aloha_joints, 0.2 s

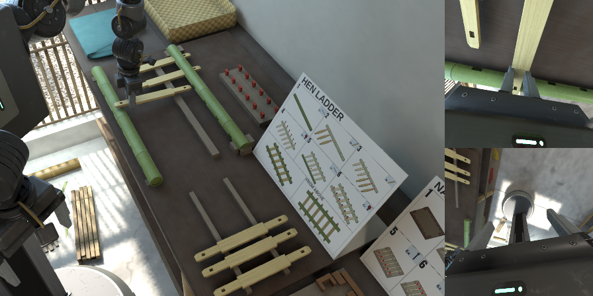R joints 120 17 -95 130 -74 24 -154, 373 -100 423, 0 0 -100, 0 -100 0, 110. L joints 30 96 -127 110 3 -10 -39, 4 570 57, -6 -9 -99, 83 -56 0, 19. Torso joints 921. Base. Camera 818 -300 1092, -32 59 -74, 88 48 0
[0.520, 1.675, -2.215, 1.923, 0.056, -0.179, -0.678, 0.17, 2.094, 0.289, -1.656, 2.275, -1.284, 0.422, -2.686, 1.00, 0.921, 0.000, 0.000, 0.000]

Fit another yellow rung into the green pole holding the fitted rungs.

[0.528, 1.674, -2.194, 1.891, 0.028, -0.150, -0.667, 0.00, 2.094, 0.290, -1.656, 2.276, -1.283, 0.422, -2.686, 1.00, 0.921, 0.000, 0.000, 0.000]
